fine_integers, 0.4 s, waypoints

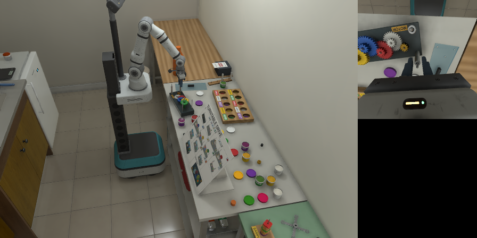R 405 -122 115, 1 0 -100, -13 99 0, 23. Base. Camera 24 -1991 1462, 14 73 -67, 98 -18 1
40528,-12181,11524,-1982,31250,-18,2312,0,0,0

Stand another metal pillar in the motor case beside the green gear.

40679,-12115,15479,-1980,31241,-17,2312,6,0,0
